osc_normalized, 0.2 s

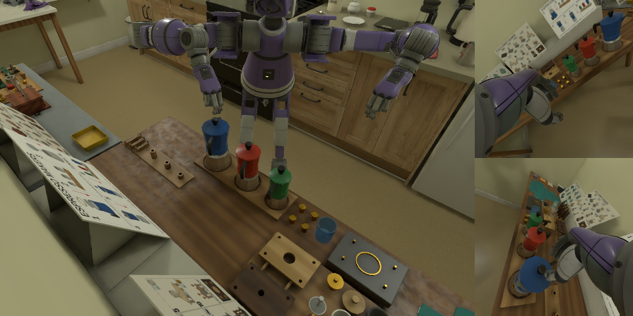R 448 -184 280, 0 0 -100, 87 49 0, 34, tips 15 23 124, 24 71 125, 7 71 125, -10 40 66. L 459 340 304, 0 0 -100, -77 64 0, 34, tips 15 -22 124, 24 -71 125, 6 -72 126, -10 -40 66. Base. Camera 1257 -23 832, -71 -7 -70, -10 100 0

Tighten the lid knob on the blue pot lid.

[0.000, 0.000, 0.000, 0.000, 0.000, 0.000, 0.30, 0.000, 0.000, 0.000, 0.000, 0.000, 0.000, 0.000, 0.000, 0.000, 0.000, 0.000, 0.000, 0.000, 0.000, 0.000, 0.000, 0.000, 0.000, 0.28, 0.000, 0.000, 0.000, 0.000, 0.000, 0.000, 0.000, 0.000, 0.000, 0.000, 0.000, 0.000, 0.000, 0.000, 0.000]
